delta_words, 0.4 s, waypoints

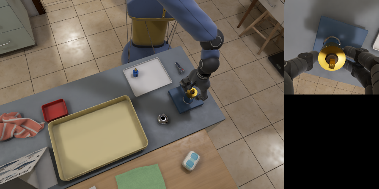R 297 947 462, 0 100 0, -60 0 80, 46, tips 0 -36 177, 15 33 178, -15 32 178. Camera 1872, 3 90 42, 100 -4 0

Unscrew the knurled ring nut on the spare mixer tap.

R right 1 up 1 ccw 50 close 16t500508498i500493499m500494499
